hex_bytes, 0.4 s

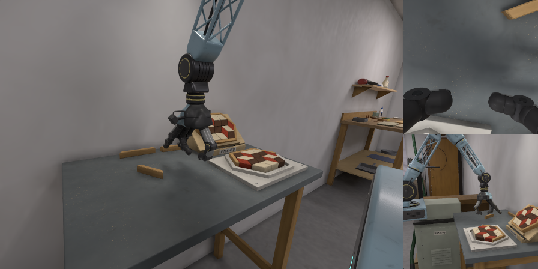R -9 223 589, 4 100 3, -70 1 71, 41, tips 0 -33 158, 30 124 157, 0 31 160, -30 118 163. Base. Camera 295, 2 24 97, 100 -7 0

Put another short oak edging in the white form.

96291E7ED7F38221F1BAE800800800800800800800800800800800800800800800
